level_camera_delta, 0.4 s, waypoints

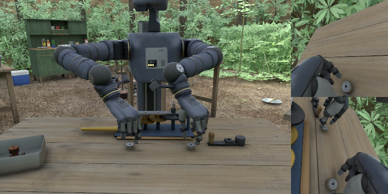R -55 321 652, 0 100 1, 80 0 -60, 24, tips 15 20 124, 15 74 125, 6 44 75, -10 41 66, -21 39 59. L 144 320 645, 0 100 1, -60 0 80, 24, tips 15 -20 125, 15 -74 126, 6 -43 74, -10 -40 66, -21 -39 60. Base. Camera 360, 0 27 96, 100 1 0

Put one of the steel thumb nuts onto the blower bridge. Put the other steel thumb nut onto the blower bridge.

R500516500500500500498t500502500i500498500m500500500r500500500l501500499 L501516499500500500498t500498500i500503500m500500500r500500499l500500500 B500500500
